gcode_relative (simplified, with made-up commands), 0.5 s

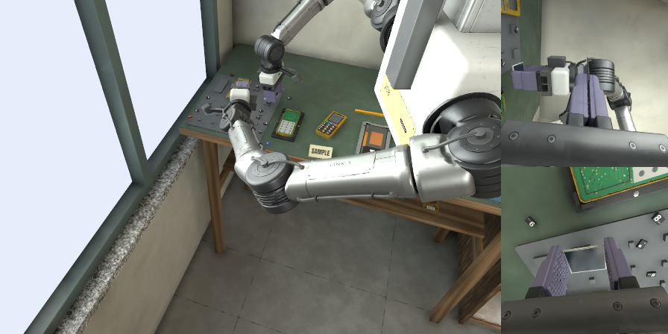R 300 -461 926, -14 2 -99, 45 89 -4, 45. L 411 -342 1045, -12 -99 1, 1 1 100, 1. Base. Camera 433 661 1787, -3 -67 -74, -100 4 1

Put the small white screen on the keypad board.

T1 G91 G1 X-55.2 Y59.1 Z-23.8 A-0.7 B-4.2 C4.9 S39.1
T2 G91 G1 X0.0 Y0.0 Z0.0 A0.0 B0.0 C0.0 S0.0
